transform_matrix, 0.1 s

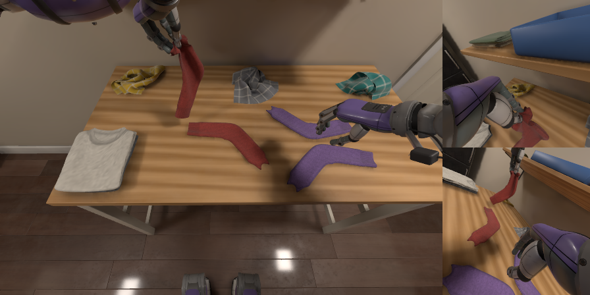R 431 -275 933, 14 11 -98, 76 63 18, 26, tips 15 26 124, 21 67 125, 4 68 125, -12 68 122. L 602 112 1081, 28 -19 -94, -56 -83 0, 0, tips 13 -37 124, 22 -49 125, 2 -48 125, -12 -47 122. Base. Head 0 57. Camera 153 0 1307, 54 0 -84, 0 -100 0
right matrix: -0.637 0.759 0.137 0.431 0.771 0.627 0.109 -0.275 -0.003 0.175 -0.985 0.933; gripper: 0.026; thumb: 0.015 0.026 0.124; index: 0.021 0.067 0.125; middle: 0.004 0.068 0.125; ring: -0.012 0.068 0.122
left matrix: 0.776 -0.564 0.281 0.602 -0.531 -0.826 -0.193 0.112 0.341 0.000 -0.940 1.081; gripper: 0.000; thumb: 0.013 -0.037 0.124; index: 0.022 -0.049 0.125; middle: 0.002 -0.048 0.125; ring: -0.012 -0.047 0.122
base: 0.000 0.000 0.000
head: -0.001 0.999

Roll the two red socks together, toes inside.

right matrix: -0.637 0.759 0.137 0.431 0.771 0.627 0.109 -0.275 -0.003 0.175 -0.985 0.932; thumb: 0.015 0.026 0.125
left matrix: 0.777 -0.564 0.281 0.602 -0.530 -0.826 -0.193 0.112 0.341 0.001 -0.940 1.081; thumb: 0.020 -0.073 0.106; index: 0.018 -0.027 0.114; middle: 0.006 -0.037 0.119; ring: -0.012 -0.048 0.122
